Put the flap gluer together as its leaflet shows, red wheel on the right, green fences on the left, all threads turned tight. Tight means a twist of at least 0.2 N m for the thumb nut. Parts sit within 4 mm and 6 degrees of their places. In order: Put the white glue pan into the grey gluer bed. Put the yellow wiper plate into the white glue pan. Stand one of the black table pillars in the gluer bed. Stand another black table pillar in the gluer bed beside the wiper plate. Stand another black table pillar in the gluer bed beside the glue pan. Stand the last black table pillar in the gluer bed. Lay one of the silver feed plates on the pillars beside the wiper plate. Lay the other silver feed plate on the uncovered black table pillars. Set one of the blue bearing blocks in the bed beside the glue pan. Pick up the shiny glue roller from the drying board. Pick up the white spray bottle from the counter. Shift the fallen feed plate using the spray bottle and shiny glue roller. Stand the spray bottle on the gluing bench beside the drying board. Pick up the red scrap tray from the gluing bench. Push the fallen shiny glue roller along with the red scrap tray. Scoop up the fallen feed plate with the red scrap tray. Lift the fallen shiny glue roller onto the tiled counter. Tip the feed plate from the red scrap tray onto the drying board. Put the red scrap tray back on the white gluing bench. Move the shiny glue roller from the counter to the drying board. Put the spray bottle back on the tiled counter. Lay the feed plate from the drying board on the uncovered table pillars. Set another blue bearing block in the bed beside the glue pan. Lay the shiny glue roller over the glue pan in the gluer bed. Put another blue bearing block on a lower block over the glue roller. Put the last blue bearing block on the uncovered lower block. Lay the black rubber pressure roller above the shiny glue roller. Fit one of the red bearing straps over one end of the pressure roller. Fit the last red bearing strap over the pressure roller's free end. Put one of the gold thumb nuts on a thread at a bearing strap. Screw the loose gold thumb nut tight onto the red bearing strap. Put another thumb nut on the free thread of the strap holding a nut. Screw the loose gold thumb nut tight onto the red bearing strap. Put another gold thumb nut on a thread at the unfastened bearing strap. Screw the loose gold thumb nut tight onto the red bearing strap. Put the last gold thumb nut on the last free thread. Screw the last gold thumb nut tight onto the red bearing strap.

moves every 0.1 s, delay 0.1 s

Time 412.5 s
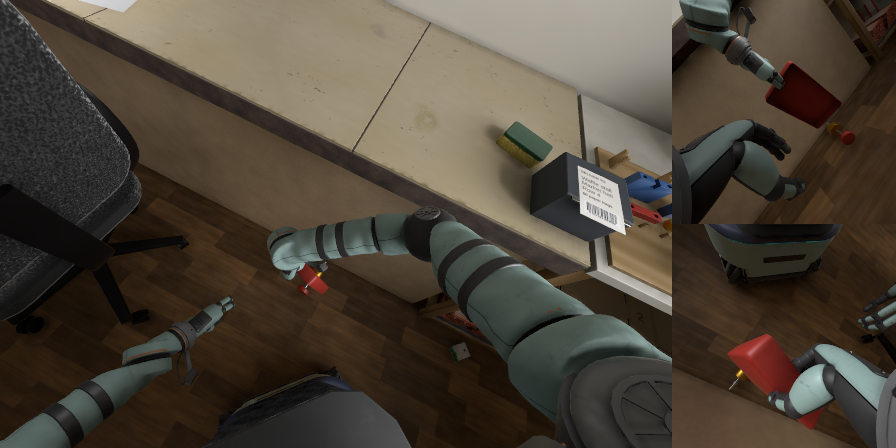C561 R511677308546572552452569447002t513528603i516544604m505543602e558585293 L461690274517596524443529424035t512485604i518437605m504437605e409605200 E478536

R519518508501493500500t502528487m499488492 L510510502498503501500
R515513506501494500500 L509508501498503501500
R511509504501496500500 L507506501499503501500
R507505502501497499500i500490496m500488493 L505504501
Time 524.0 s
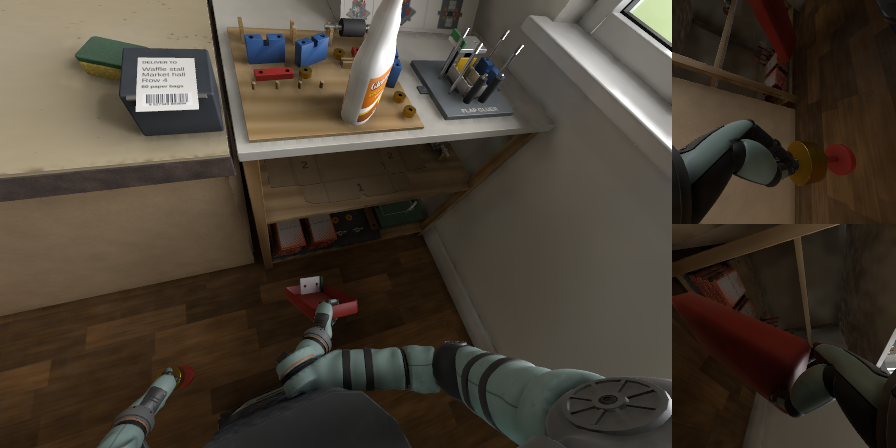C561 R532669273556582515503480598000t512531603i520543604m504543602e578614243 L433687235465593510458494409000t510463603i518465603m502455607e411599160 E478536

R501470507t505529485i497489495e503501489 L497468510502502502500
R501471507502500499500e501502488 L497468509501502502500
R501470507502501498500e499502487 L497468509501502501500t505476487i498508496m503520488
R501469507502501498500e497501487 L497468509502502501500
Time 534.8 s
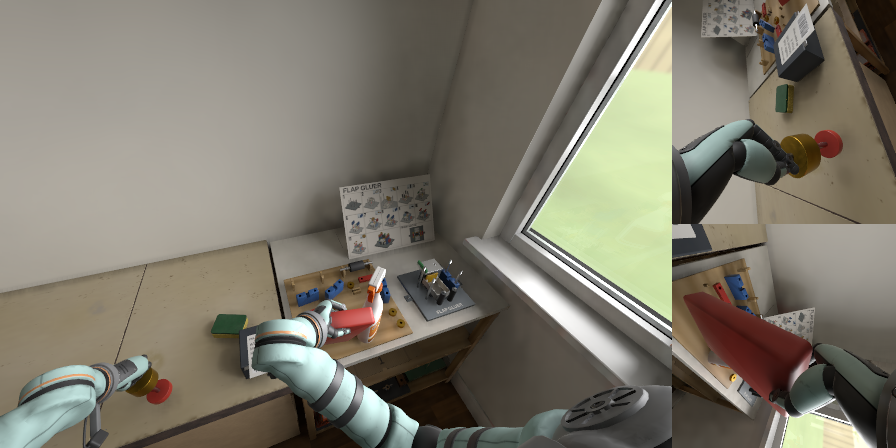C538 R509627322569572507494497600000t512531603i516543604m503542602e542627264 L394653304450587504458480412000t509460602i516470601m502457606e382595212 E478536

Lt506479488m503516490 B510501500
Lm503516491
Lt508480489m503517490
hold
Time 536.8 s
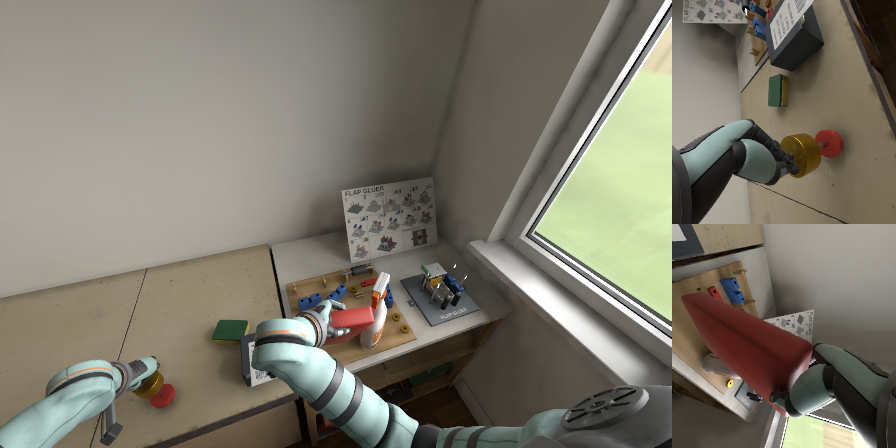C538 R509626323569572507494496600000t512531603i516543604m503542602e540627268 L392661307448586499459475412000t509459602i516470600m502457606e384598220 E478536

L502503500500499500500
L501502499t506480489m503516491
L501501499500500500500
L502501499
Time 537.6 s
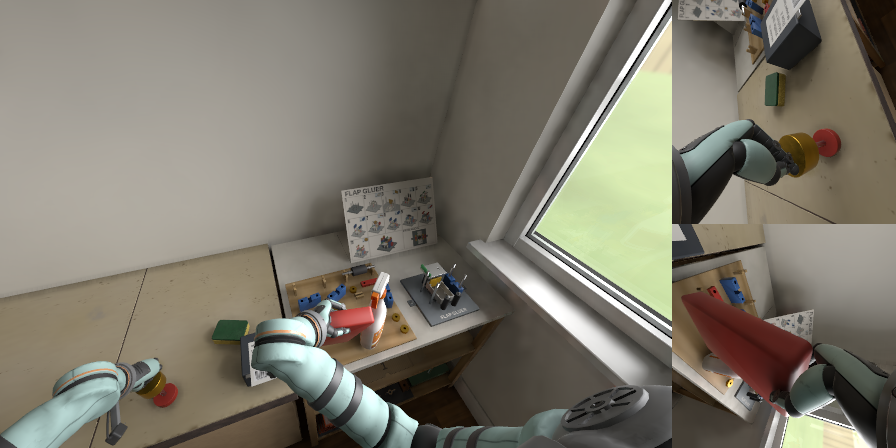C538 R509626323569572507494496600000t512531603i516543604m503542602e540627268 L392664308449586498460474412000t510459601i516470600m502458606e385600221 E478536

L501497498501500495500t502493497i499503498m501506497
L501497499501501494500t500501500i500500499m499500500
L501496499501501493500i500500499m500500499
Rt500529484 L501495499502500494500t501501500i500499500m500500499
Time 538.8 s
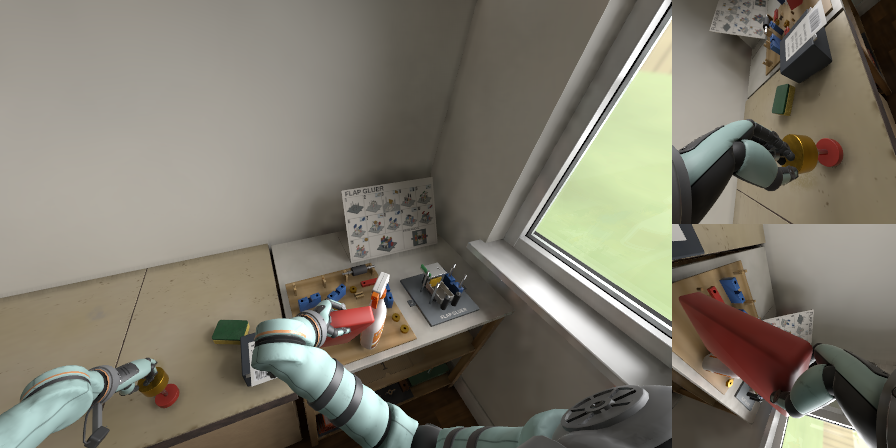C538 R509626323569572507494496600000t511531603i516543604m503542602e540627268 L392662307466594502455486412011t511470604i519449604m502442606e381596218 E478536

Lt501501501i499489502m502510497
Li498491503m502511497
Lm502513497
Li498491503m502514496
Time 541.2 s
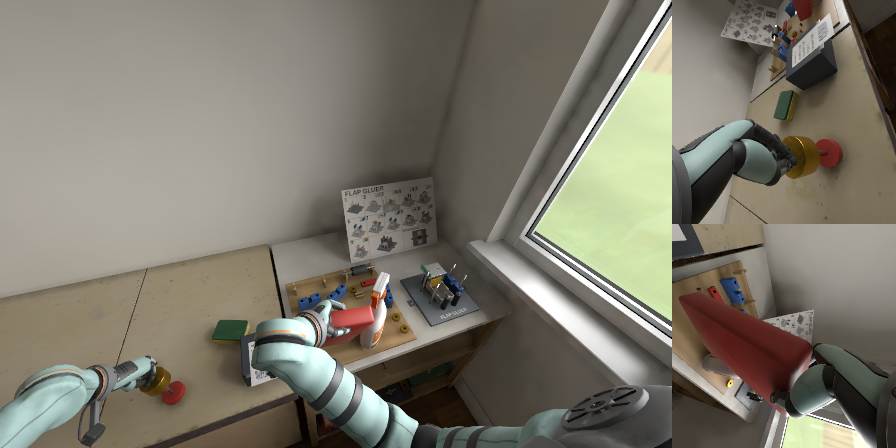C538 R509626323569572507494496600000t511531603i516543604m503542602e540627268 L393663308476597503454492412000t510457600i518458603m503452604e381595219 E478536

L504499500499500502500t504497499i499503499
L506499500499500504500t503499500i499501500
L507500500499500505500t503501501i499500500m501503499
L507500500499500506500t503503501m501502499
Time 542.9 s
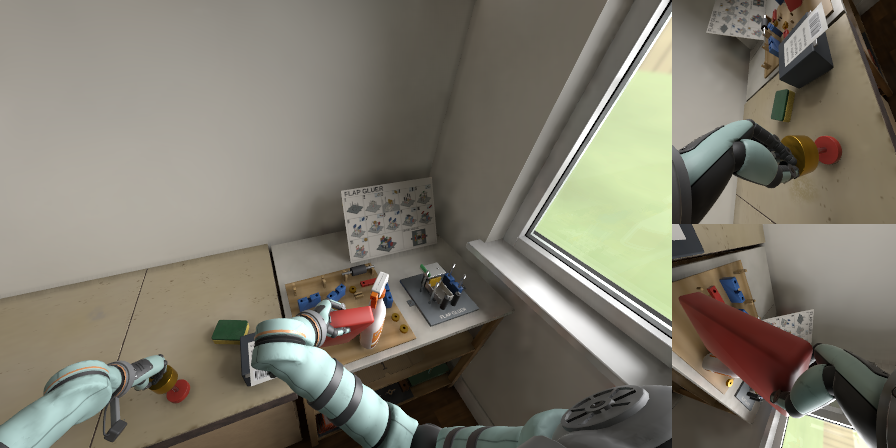C538 R508626323569572507494496600000t511531603i516543604m503542602e539627269 L397663310466594502455486412001t512469605i518458603m503452606e383599221 E478536

L499506499502501495500
L499506499502500495500i501480505m500506497
L499505499503500495500i501479505m500507497
L500505499503501494500i501477505
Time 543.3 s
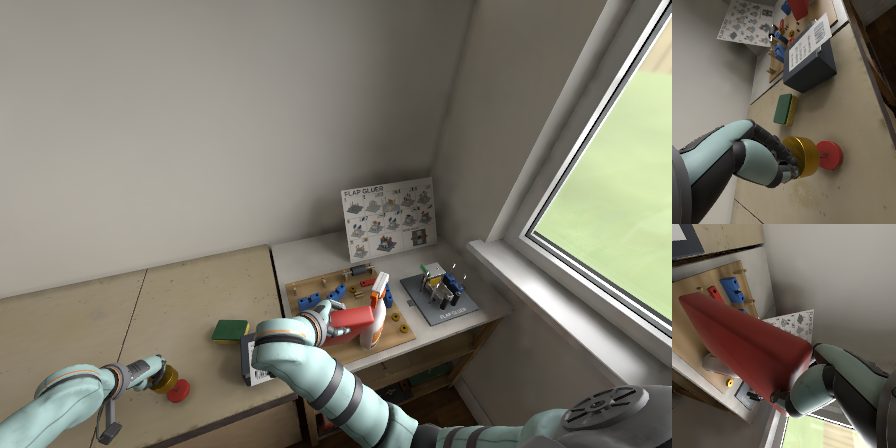C538 R508626323569572507494496600000t511531603i516543604m503542602e539627269 L397663310472596506454492412001t512469605i517459604m503452606e382598220 E478536

L500505499503501494500i501476505
L500505500503500495500i501475505
L500505500503500495500i500475504
L500505499503501494500i500474504
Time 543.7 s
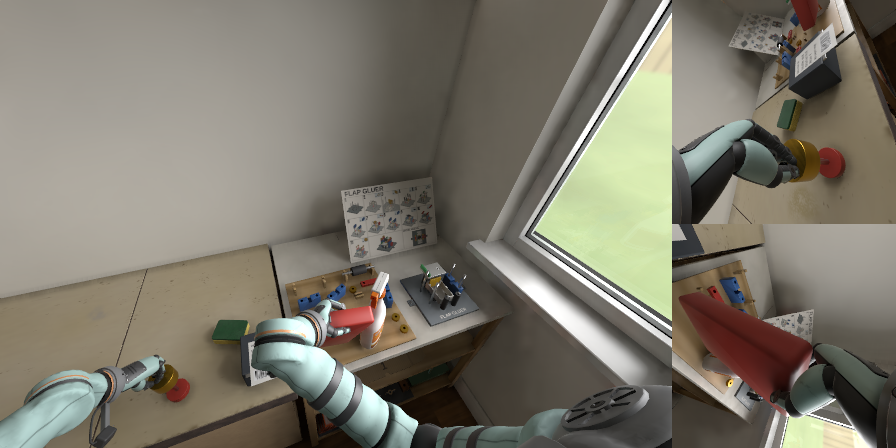C538 R508626323569572507494496600000t511531603i516543604m503542602e539627269 L398663310480597511452500412001t512469605i517458604m502453606e382597218 E478536

L500505499504501494500i500473505m502507497
L501504500504500494500m502508496
Li500474504
Lm502510495
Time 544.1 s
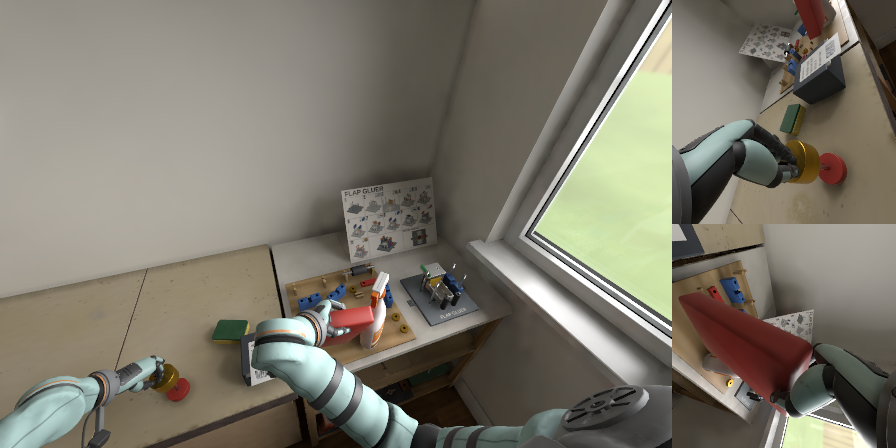C538 R508626323569572507494496600000t511531603i516543604m503542602e539627269 L398663310487598515452507413002t512468604i518456605m502450607e381596217 E478536

Li500472503
Li500472502m502513494
Li500470501m502516493
L500505499501500499500t500502500i500471500m502517492
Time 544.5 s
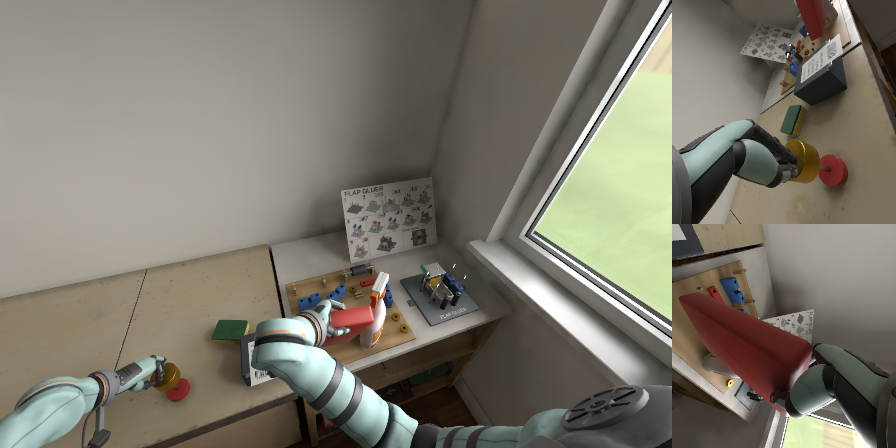C538 R508626323569572507494496600000t511531603i516543604m503542602e539627269 L398663310488598515452507413005t513468604i518454607m503445608e381596217 E478536

L501505499503501497500t500504500i499471499
L501504500505501495500t500503500i499475499m502519490
L502504501505501494500t500507501i499472499m502517491
L502502502505501493500t501509502i499474501m501520490
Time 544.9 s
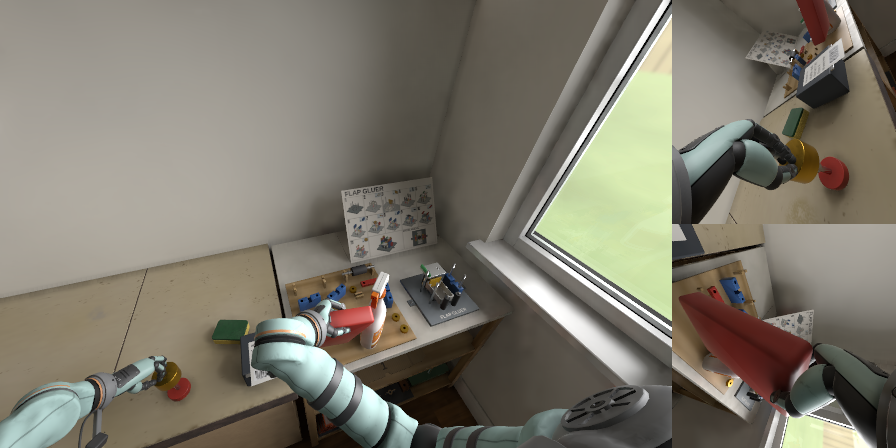C538 R509626323569572507494496600000t511531603i516543604m503542602e539627269 L398664310493598519452513413005t512466603i518456603m504442607e381596217 E478536

L503502502506501492500t501513502i498471501m501519490
L503501503506500493500t501515502i496478499m502514491
L503502502505500495500t500514501i498499500m501505495
L503503502504500496500t499507501i500498500m500504497e505508499
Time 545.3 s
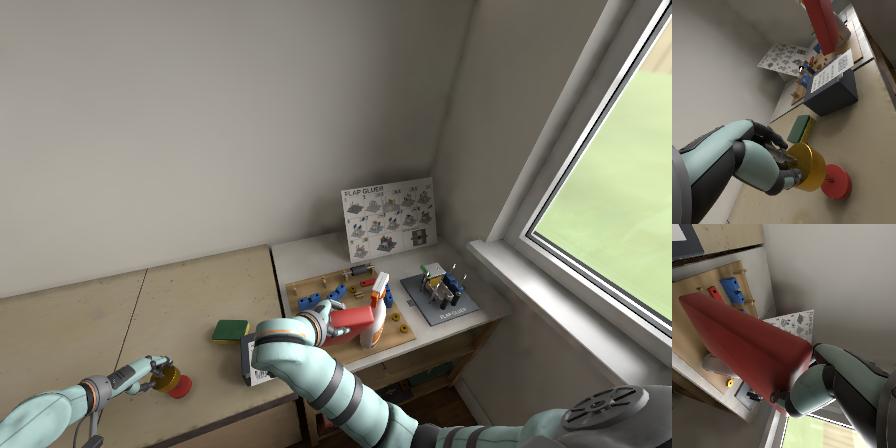C538 R508626323569572507494496600000t511531603i516543604m503542602e539627269 L399663312502597526453524415021t514476604i516427604m505457599e381596216 E478536

L503503502t498503501i502503501m499491506
L504503502i501507501m499489507
Li501513501
Lt500502501i500502500m499492502
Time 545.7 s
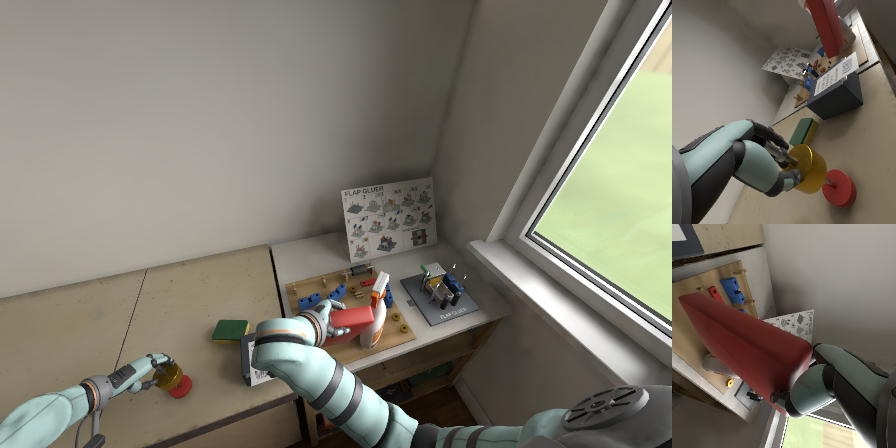C538 R509626323569572507494496600000t511531603i516543604m503542602e539627268 L400663312505596528454527415020t513474603i517433605m504450604e381597216 E478536

Lt501497499i500503499m500497499
Lt501494499i500503499m500500499
Lt501497499i500504499m500501499
Rt502529484m502490494 L503501501499500501500t501501501i500503500m499500500
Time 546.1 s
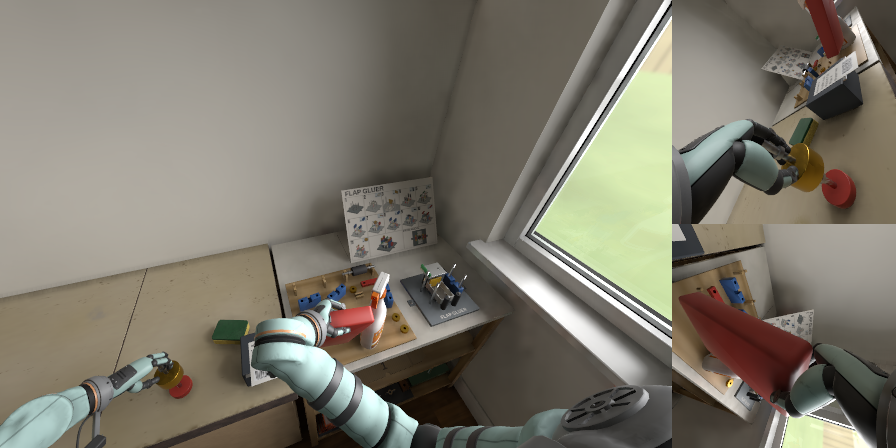C538 R509626323569572507494496600000t511531603i516543604m503542602e540627268 L400663312505596528454527416014t513468602i518438605m504445604e382597215 E478536

L504500503497500502500t500509502m500497500
L504499503496500502500t500516503i500499501m500492501
L504499503496500502500t500514503i500501501m500495501
L503500503496500502500t502519503i500495501m500492501
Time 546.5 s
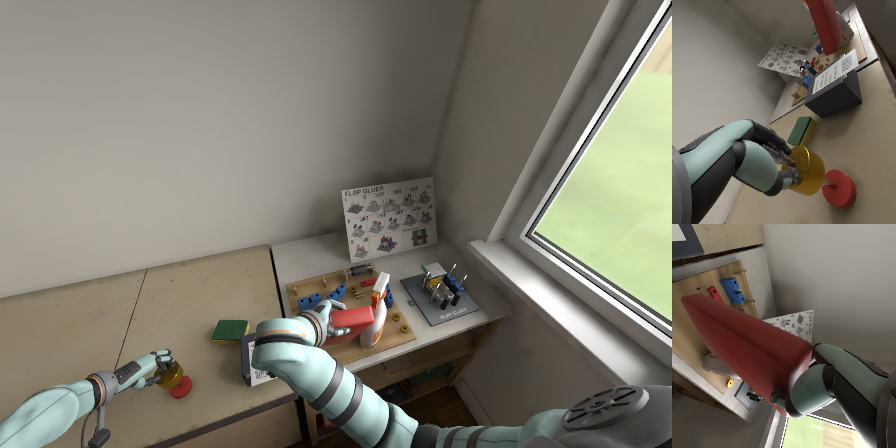C538 R509626323569572507494496600000t511531603i516543604m502542602e539627268 L401663314502597524453522414020t511473602i518439605m503441605e381595218 E478536

L502500503496500502500t502519502i500496500m500495500
L502500502497500502500t503520502
L502500501497500502500t503517501
L501499500t503513500
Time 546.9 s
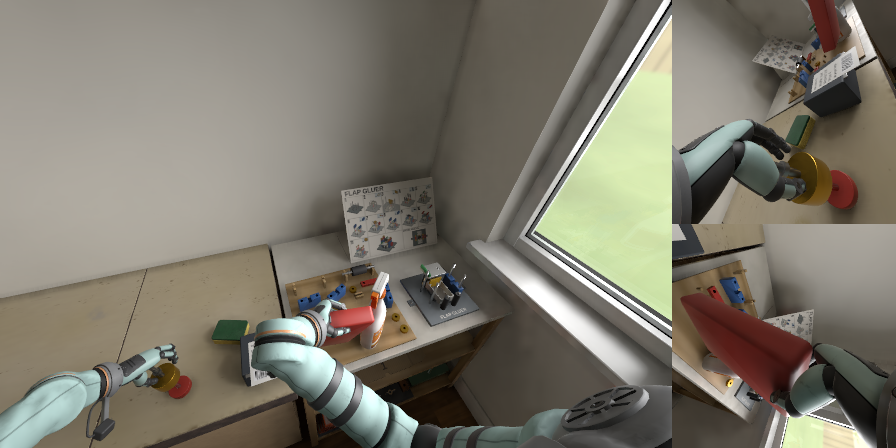C538 R508626323569572507494496600000t511531603i516543604m502542602e539627268 L401662315499598519453516413040t512488605i518435605m503435605e380594222 E478536

L501497500498500501500t502507499
L501495500t501501499
L502494500499500501500t499493500
L502495499499500501500t498491500
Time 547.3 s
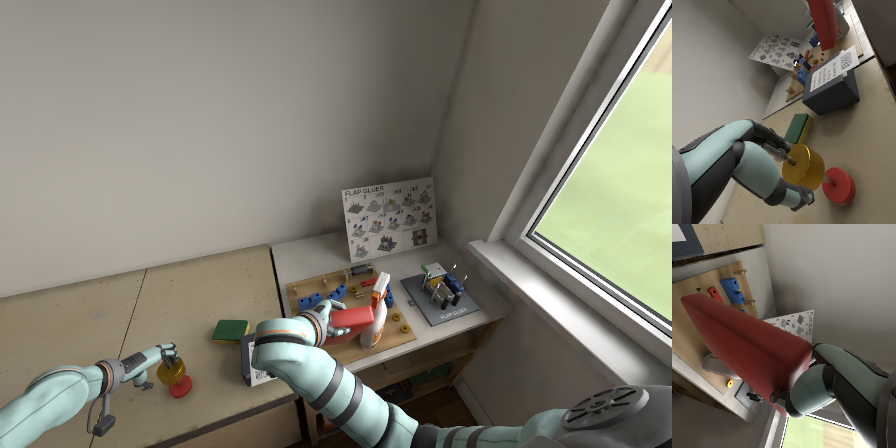C538 R509626323569572507494496600000t511531603i516543604m502542602e540627268 L402662315498599516452513413049t514496604i518435605m503435605e380592222 E478536

Lt498491500
hold
Lt500497500
hold
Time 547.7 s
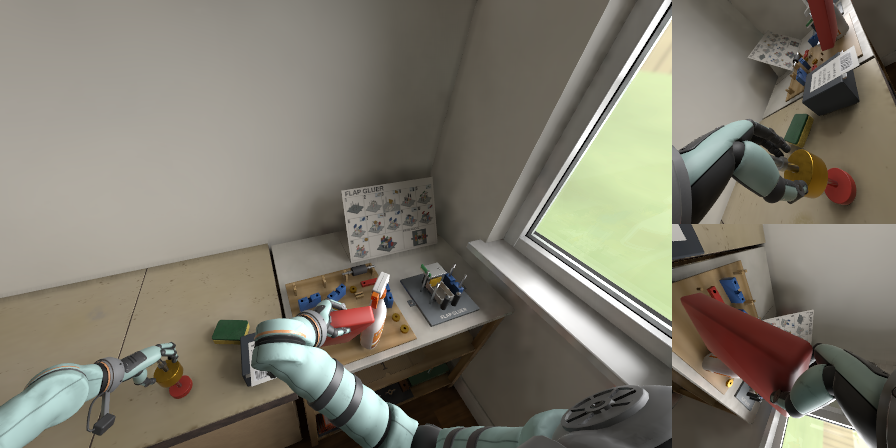C538 R509626323569572507494496600000t511531603i516543604m502542602e540627268 L401661315497599515452512413040t513487604i518435605m503435605e380592223 E478536

hold
hold
hold
hold
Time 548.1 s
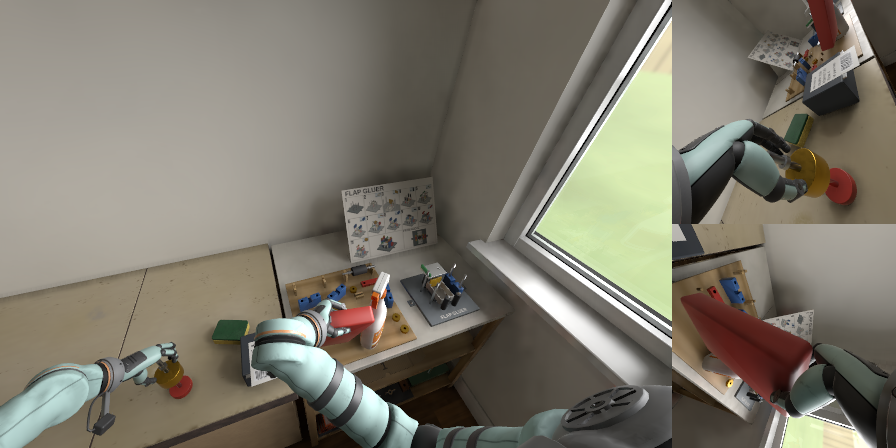C538 R509626323569572507494496600000t511531603i516543604m502542602e540627268 L401661315497599515452512413039t513487604i518435605m503435605e380592223 E478536

hold
hold
hold
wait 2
L501492500
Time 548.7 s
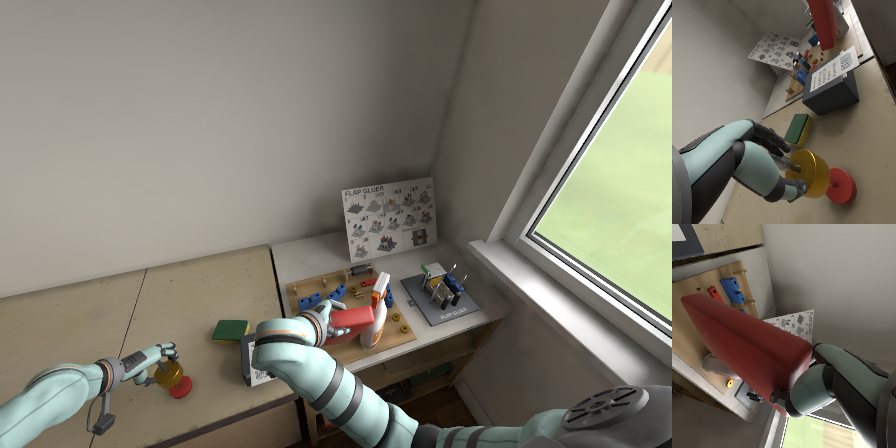C538 R509626323569572507494496600000t511531603i516543604m502542602e540627268 L401661315497599515452512413039t513487604i518435605m503435605e380592223 E478536

L501486500
L502482500
L502478500
L501476500
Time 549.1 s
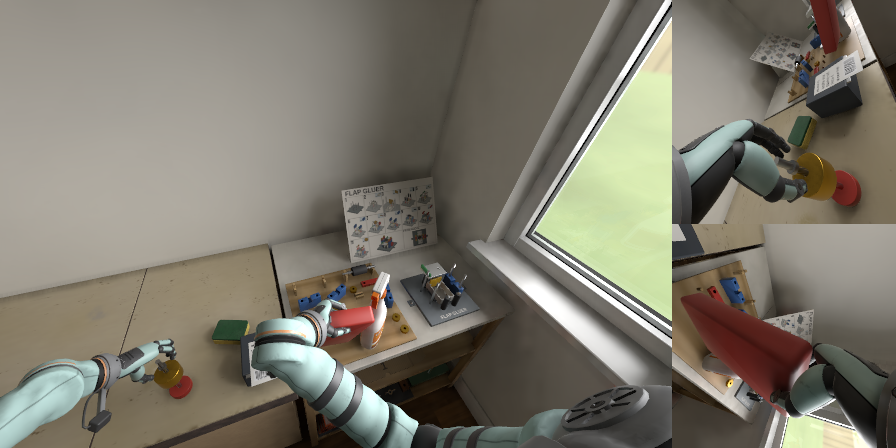C538 R509626323569572507494496600000t511531603i516543604m502542602e540627268 L402656315497599515452512413039t513487604i518435605m503435605e378589222 E478536

L502476501
L504477504501502499500
L505478509502505498500
L509478517504510496500
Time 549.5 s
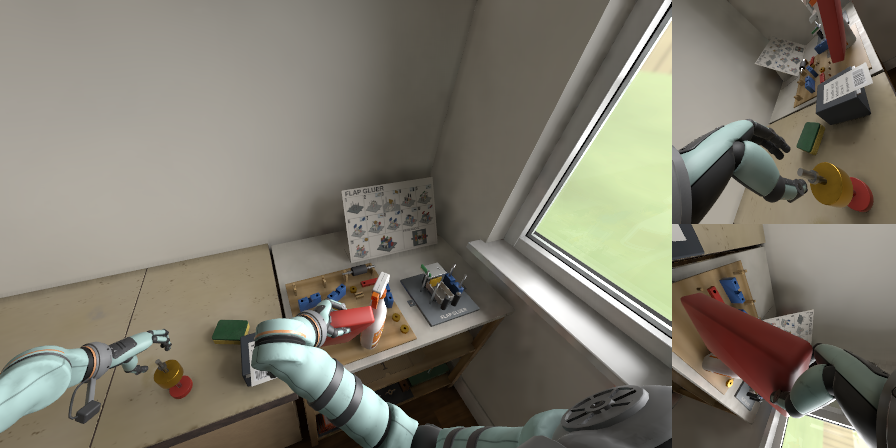C538 R509626323569572507494496600000t511531603i516543604m502542602e540627268 L402647316498599515452513413039t513487604i518435605m503435605e376585222 E478536

L514479523505514493500
L516479527506516492500
L516478529506517492500
L516478529505517491500
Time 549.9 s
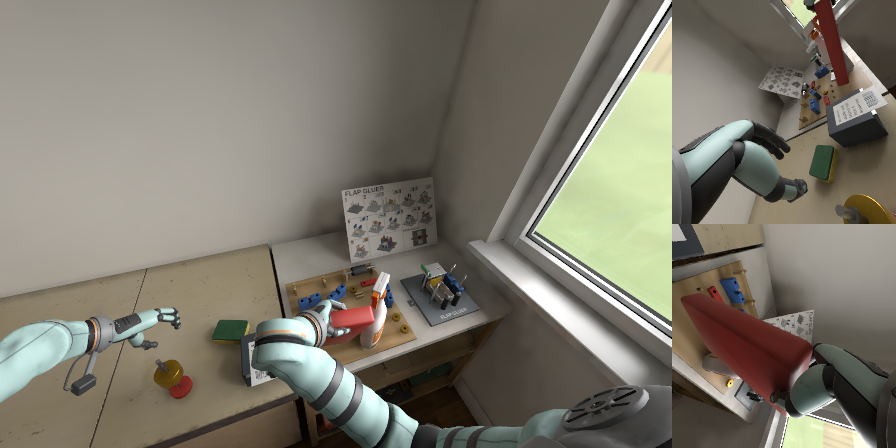C538 R509626323569572507494496600000t511531603i516543604m502542602e540627268 L407638326511597521437523426039t513487604i518435605m503435605e378585230 E478536

L516479528505517491500
L515481524504515492500
L513484520503512493500
L509488515502508495500
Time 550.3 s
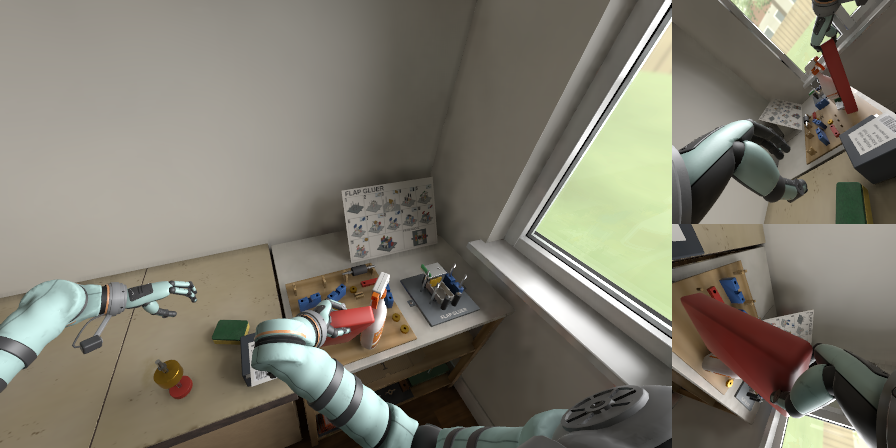C538 R509626323569572507494496600000t511531603i516543604m502542602e540627268 L414629338529593523425537446039t513487604i518435605m503435605e387588246 E478536

L506491509501505497500
L504495503501503499500
L502497500
hold
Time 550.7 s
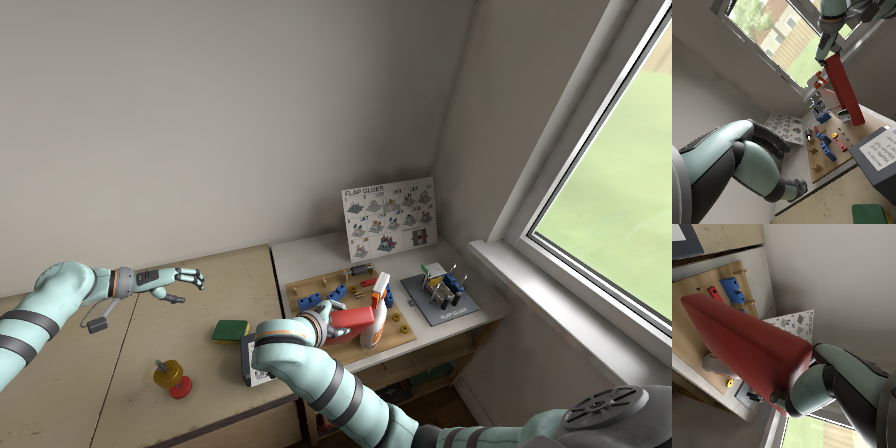C538 R509626323569572507494496600000t511531603i516543604m502542602e540627267 L417626343537590522422543454039t513487604i518435605m503435605e392587254 E478536

hold
R500498502499499500500
R499498505497499499500
R499498506496499499500
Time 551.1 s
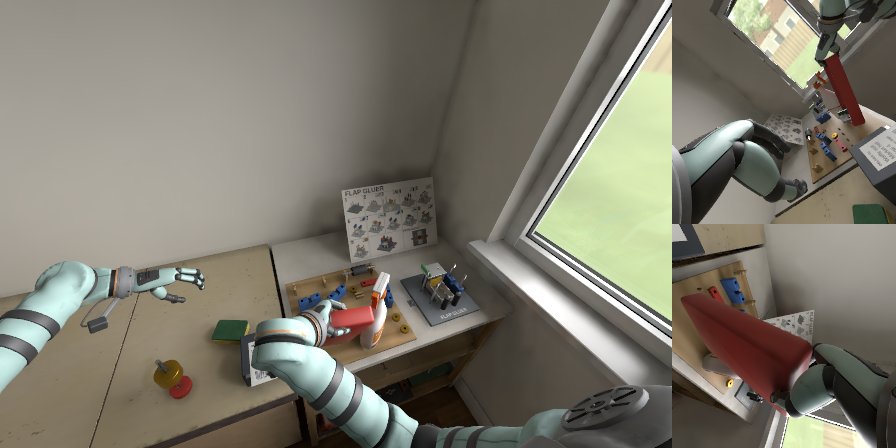C538 R509626323569572507493497600000t511531603i516543604m502542602e539627268 L417626343536591522422543454039t513487604i518435605m503435605e392587254 E478536

R498498507496498499500
R498497508496498499500
R499498507496498499500
R499498507496498499500
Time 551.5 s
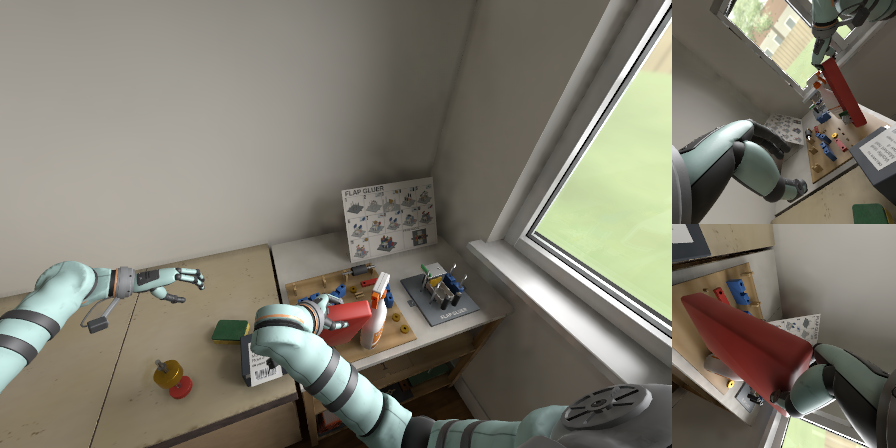C538 R508626326570571503491504600000t511531603i516543604m502542602e537626270 L417626343536591522422542454039t513487604i518435605m503435605e392587254 E478536

R498498507496498498500
R498499507496498498500
R498500507496499498500
R498502508496499498500
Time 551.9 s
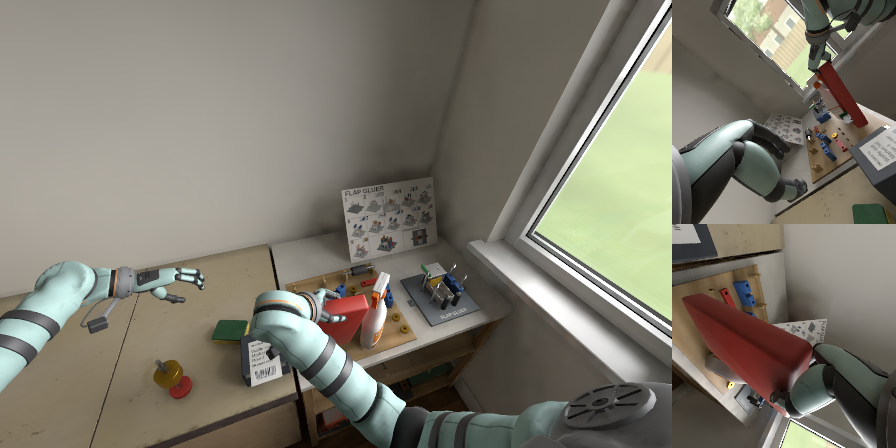C538 R506626330572569500489512599000t511531603i516543604m502542602e534624273 L417626343536591522422542454039t513487604i518435605m503435605e392587254 E478536

R497503508496499499500m502491495
R497505508496499498500e498495512
R497506508496499498500e499495513
R498507508496499498500e498495512
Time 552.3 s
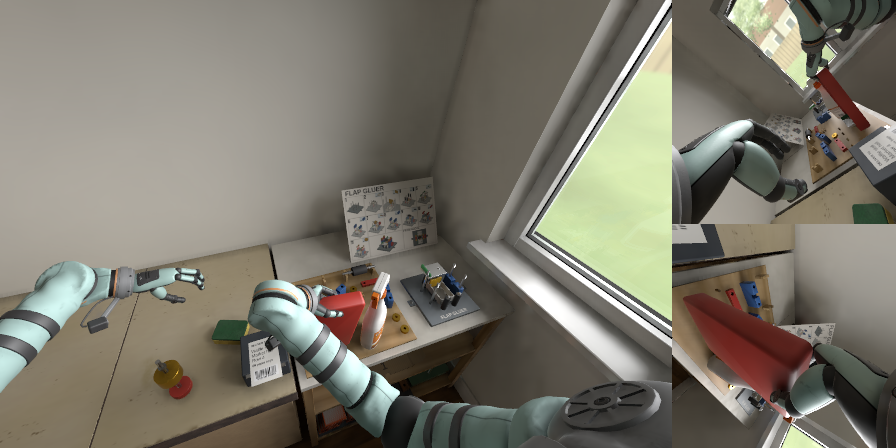C538 R505629334575566496488519597000t511531603i516543604m502542602e533623277 L417626343536591522422542454039t513487604i518435605m503435605e392587254 E478536

R498507508495500498500e497494512
R497506508496500498500e497494512
R497505507497499498500e498494511
R498505505497499499500e499496510
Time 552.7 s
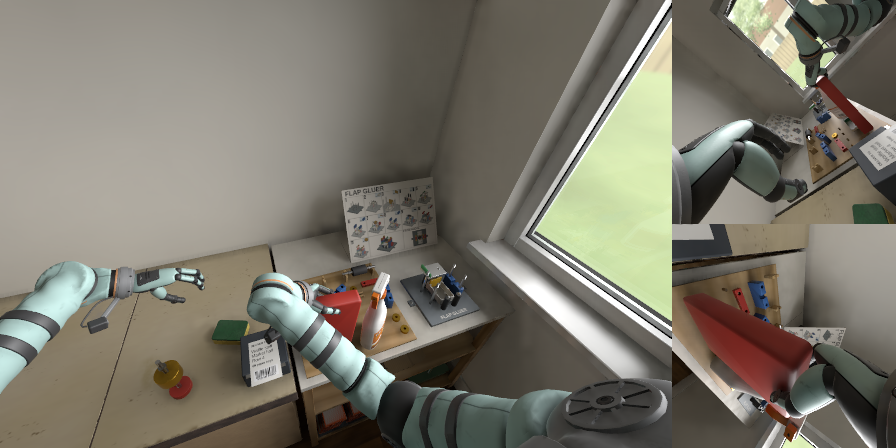C538 R503632337577563492489527596000t511531603i516543604m502542602e531620282 L417626343536591522422542454039t513487604i518435605m503435605e392587254 E478536

R499503503498500499500e499496508
hold
R501498500
R501498499500500501500
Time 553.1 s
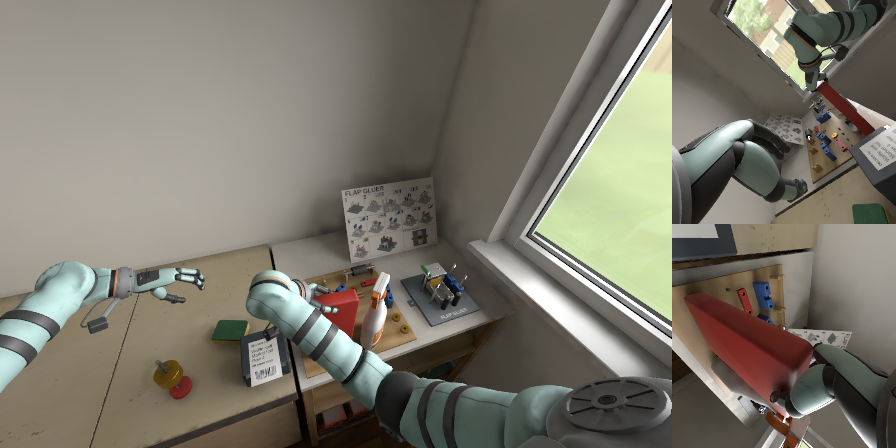C538 R503635339579560490489530595000t511531603i516543604m502542602e531619284 L417626343536591522422542454039t513487604i518435605m503435605e392587254 E478536

hold
R500498500
R500498502498500499500
R499499505497501499500
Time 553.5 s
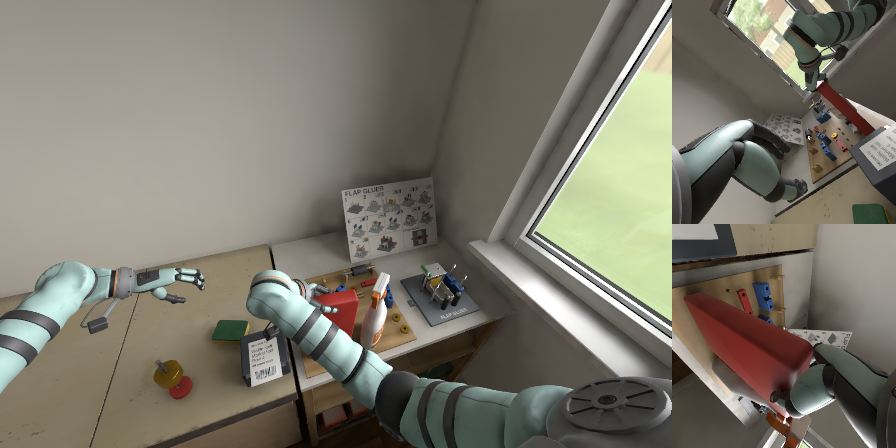C538 R502635339579561490489530595000t511531603i516543604m502542602e531619285 L417626343536591522422542454039t513487604i518435605m503435605e392587254 E478536

R498500508496501498500
R497500510495501497500
R497499511494501498500
R497499510494501498500
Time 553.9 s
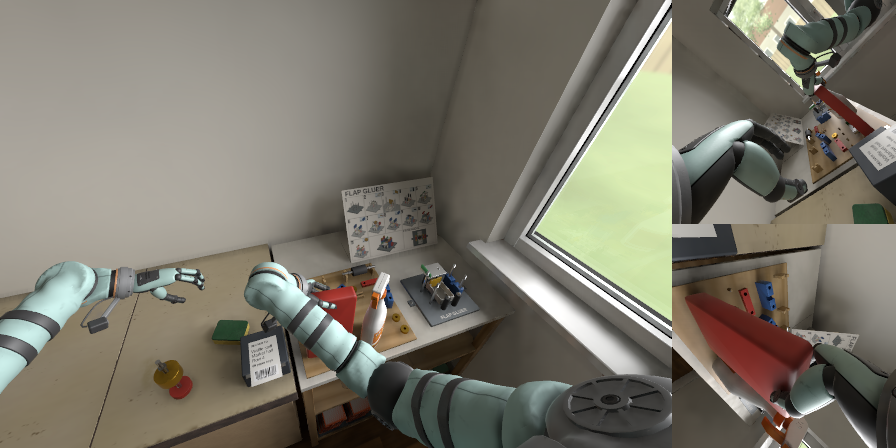C538 R501635343580557484492537592000t511531603i516543604m502542602e527616288 L417626343536591522422542454039t513487604i518435605m503435605e392587254 E478536

R498500510494501498500
R498500510494501498500e495486518
R498501511494501498500e496484520
R498501511494501498500e495483519
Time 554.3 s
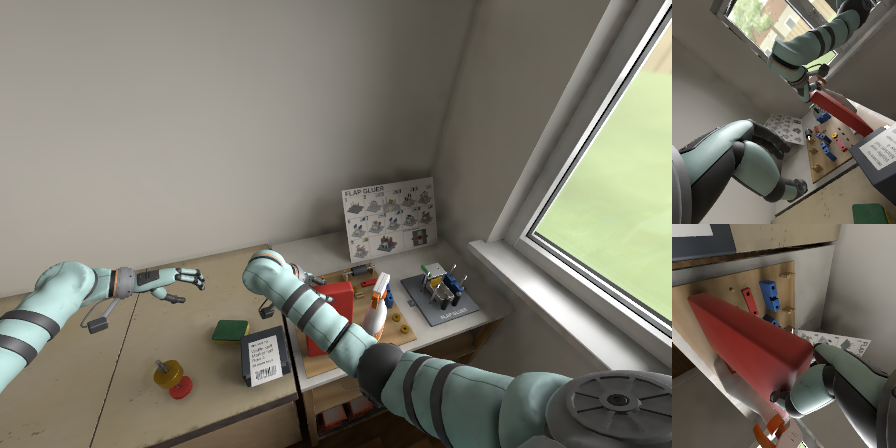C538 R500636347582552477495546589000t511531603i516543604m502542602e524610294 L417626343536591522422543454039t513487604i518435605m503435605e392587254 E478536

R498502510494501499500e495481519
R499502510494501499500
R500502510494501498500
R500502510495501498500
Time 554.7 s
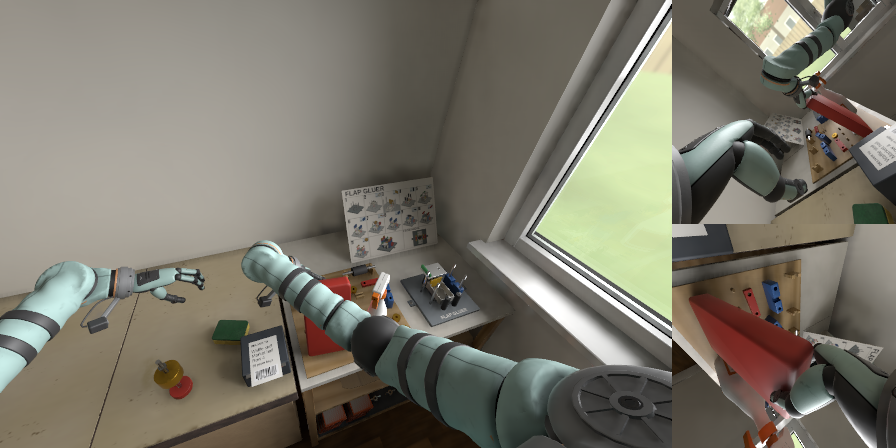C538 R498637352583547471498554584000t511531603i516543604m502542602e521602302 L417626343536591522422543454039t513487604i518435605m503435605e392587254 E478536

R501501507496501499500
R501501505497501500500
hold
hold
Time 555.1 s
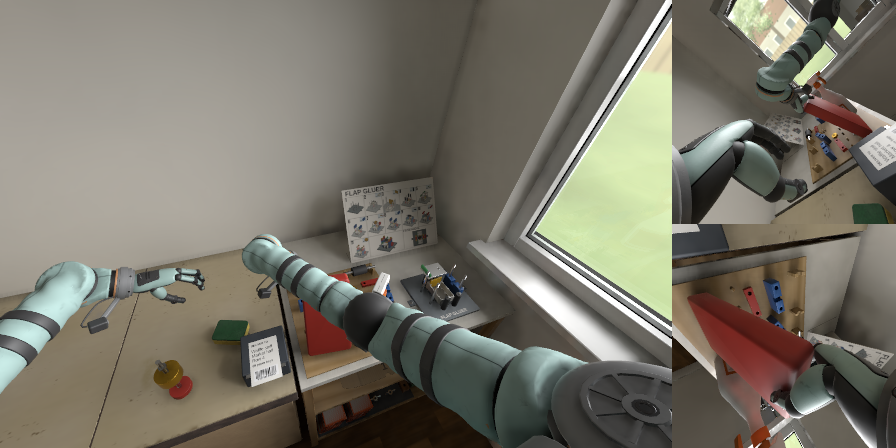C538 R497637356584543467501560580000t511531603i516543604m502542602e518594307 L417626343536591522422542454039t513487604i518435605m503435605e392587254 E478536

hold
R502500498498500500500
R502500499497500500500
R502501499498500500500
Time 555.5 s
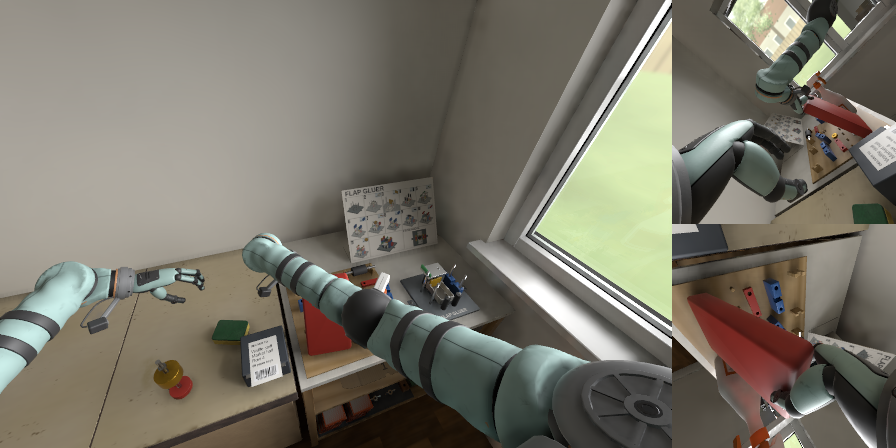C538 R497637356584542466501561579000t511531603i516543604m502542602e517593307 L417626343536591522422542454039t513487604i518435605m503435605e392587254 E478536

R502501498498500500500
R502501498497500500500
R502502498497500499500t502528485i501485493m502492495
R501502498497500499500
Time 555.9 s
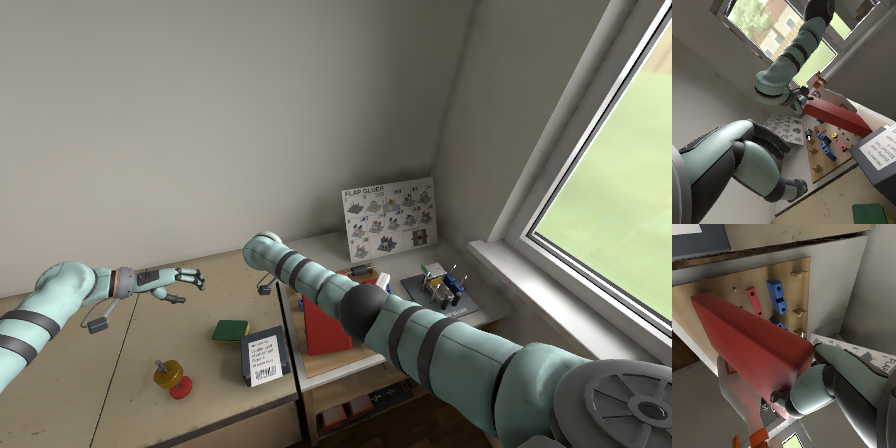C538 R497638357584541465502563577000t511531603i516543604m502542602e516591308 L417626343536591522422543454039t513487604i518435605m503435605e392587254 E478536

R501501498497500499500
R501501498497500500500
R502500498497500500500
R502500497497499499500
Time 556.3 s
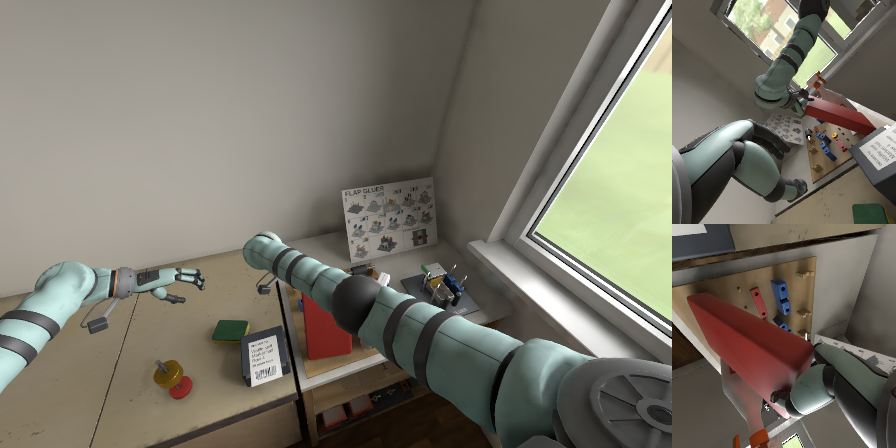C538 R497639357584538463503567574000t510531603i516543604m502542602e512586309 L417626343536591522422542454039t513487604i518435605m503435605e392587254 E478536

hold
hold
R503498499
hold
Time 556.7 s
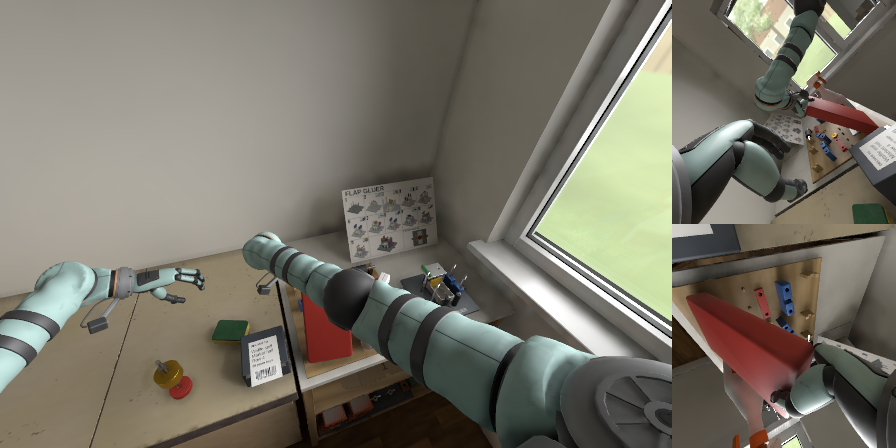C538 R497639357585536462503569573000t510531603i516543604m502542602e510583308 L417626343536591522422543454039t513487604i518435605m503435605e392587254 E478536

hold
hold
R502498497e492491500
Re490489498
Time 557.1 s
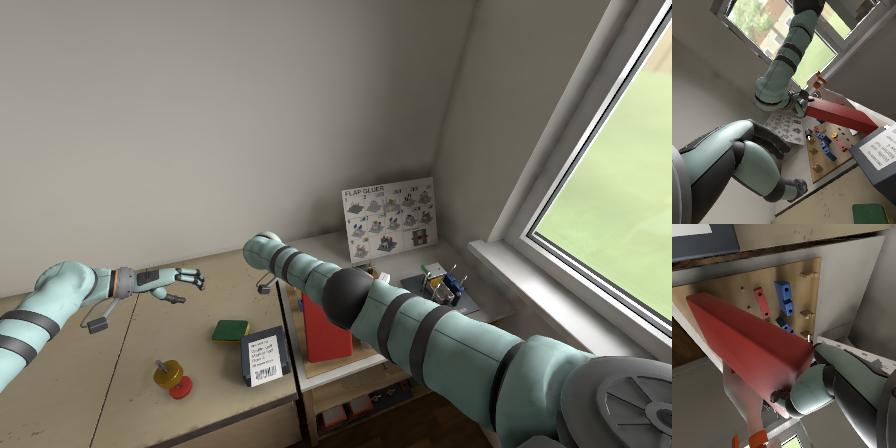C538 R497639357585537462503569573000t510531603i516543604m502542602e509582308 L417626343536591522422542454039t513487604i518435605m503435605e392587254 E478536

hold
R502498498
hold
hold
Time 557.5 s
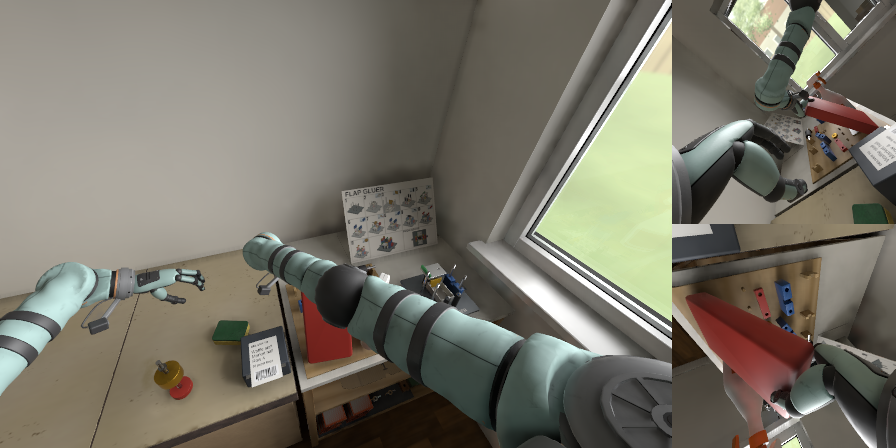C538 R497640357585536462503569573000t510531603i516543604m502542602e507579308 L417626343536591522422543454039t513487604i518435605m503435605e392587254 E478536

hold
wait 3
R503499495e511491516
R504498492e523484527
R514501485498502498500e530481533
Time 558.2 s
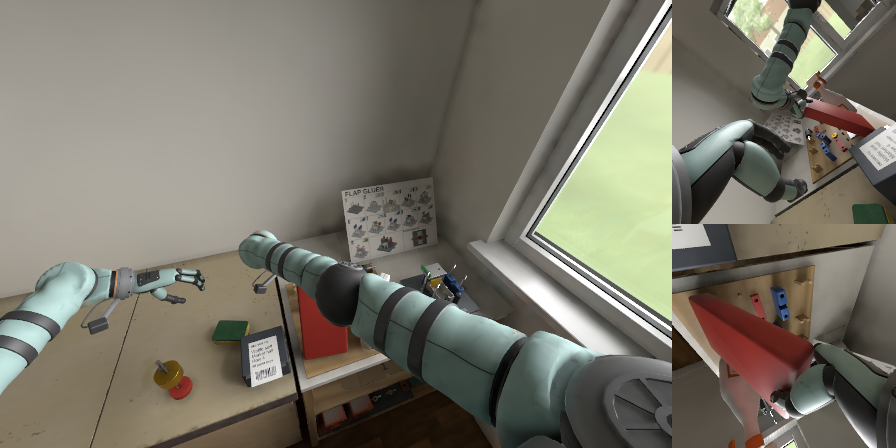C538 R493638358585541466498566575000t511531603i516543604m502542602e507579308 L417626343536591522422542454039t513487604i518435605m503435605e392587254 E478536

R525506479496504495500e531480530
R524504481497503496500e522485520
R510499487e512492508
R504496488501500502500
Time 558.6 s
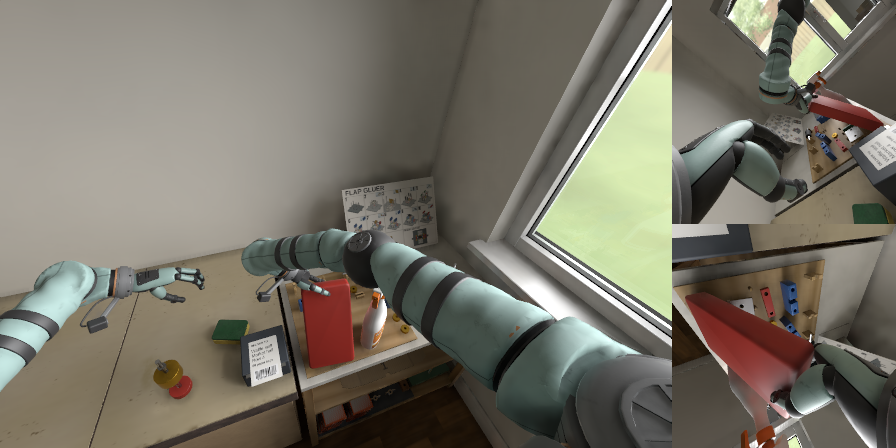C538 R498638352586537465501568574000t511531603i516543604m502542602e517571319 L417625343536591522422542454039t513487604i518435605m503435605e391587253 E478536

R503494487502499502500
R503493487502499501500
R503491488503499501500
R503490488503499501500
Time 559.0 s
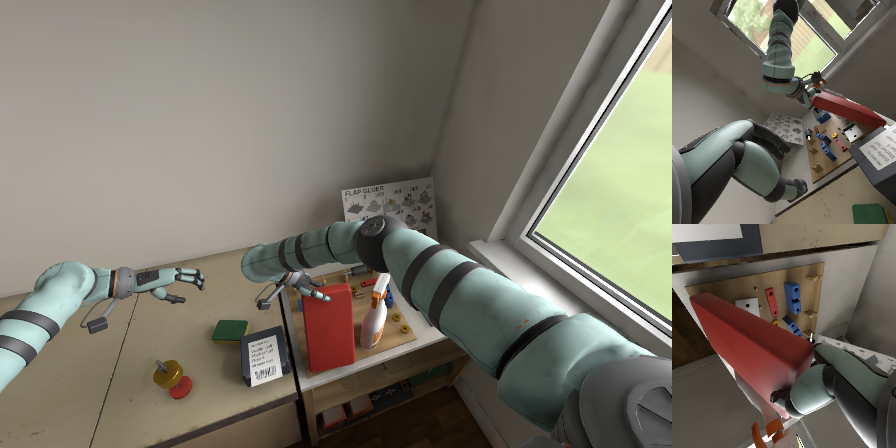C538 R499637347586540467498565576000t511531603i516543604m502542602e522566323 L417626343536591522422543454039t513487604i518435605m503435605e392587254 E478536

R503490489503500501500
R503490489503500501500
R502490489503499501500
R502492491
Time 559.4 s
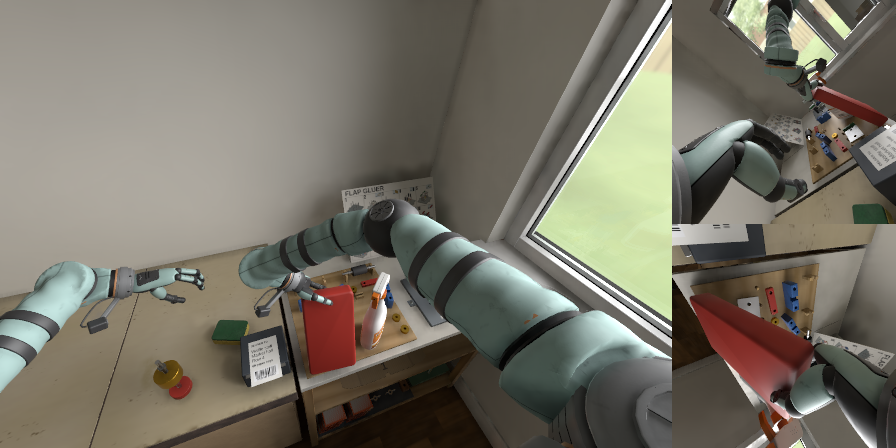C538 R499633342585543471496561579000t511531603i516543604m502542602e525560325 L417626343536591522422542454039t513487604i518435605m503435605e391587254 E478536

R502494493501500500500
hold
hold
hold
R501494499501499500500 L501496498499499500500i500501500
